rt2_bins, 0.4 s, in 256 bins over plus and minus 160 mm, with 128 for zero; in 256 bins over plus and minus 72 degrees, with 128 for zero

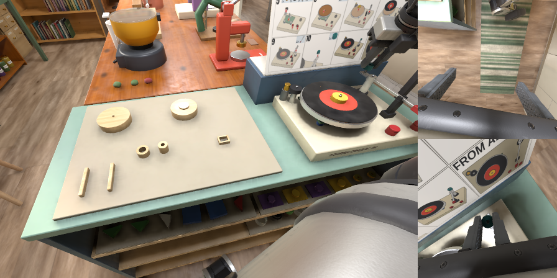R 308 -712 130, 26 -24 -94, -67 -75 1, 19. L 291 352 210, 0 0 -100, -87 50 0, 110. Base. Head -32 48. Camera 107 -42 387, 57 -35 -74, -53 -85 0

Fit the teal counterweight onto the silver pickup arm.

0 128 128 119 128 128 128 255 128 128 128 128 128 128 0 128 128 128 128 128
